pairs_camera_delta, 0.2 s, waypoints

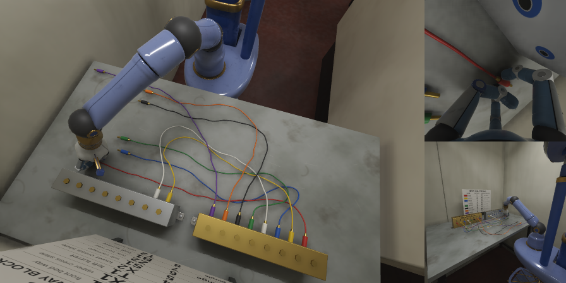R -419 67 689, -39 45 80, -92 -21 -33, 29, tips 0 28 99, 17 10 133, -16 10 132. Base. Camera 676, 2 -35 -94

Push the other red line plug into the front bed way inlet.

position x=+0 y=+1 z=+1 grip=-9 thumb thumb_x=+0 thumb_y=+0 thumb_z=+2 index index_x=-7 index_y=-4 index_z=+0 middle middle_x=+5 middle_y=-4 middle_z=+2 | base forward=+0 left=+0 turn_left=+0.0
